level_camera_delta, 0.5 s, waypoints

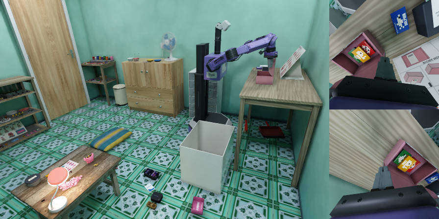R 879 358 1587, 12 99 2, -32 2 95, 2. L 999 357 1828, 6 99 -11, 95 -2 31, 2. Base. Camera 950, -3 40 91, 100 7 0

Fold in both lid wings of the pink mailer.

R495504534502571493498 L469504484494429496498 B500500500
